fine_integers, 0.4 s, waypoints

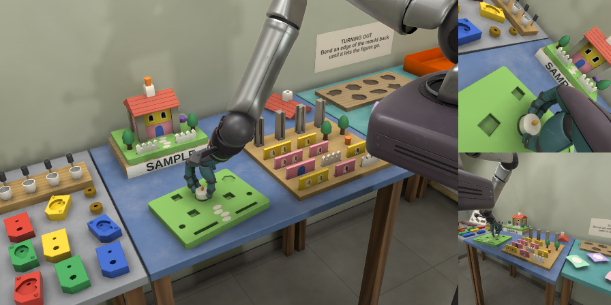R 529 230 27, 0 0 -100, 100 9 0, 30, tips 15 23 124, 24 68 125, 6 68 125, -10 42 58, -22 41 52. Base. Camera -181 748 671, 64 -56 -52, -67 -74 -4
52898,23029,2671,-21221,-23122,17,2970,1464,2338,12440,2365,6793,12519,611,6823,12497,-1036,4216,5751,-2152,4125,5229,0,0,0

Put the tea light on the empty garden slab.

52927,23054,2015,-21211,-23120,13,1521,1559,3094,12319,2289,6292,12413,611,6541,12410,-1054,4236,5732,-2169,4136,5298,-4,-7,0
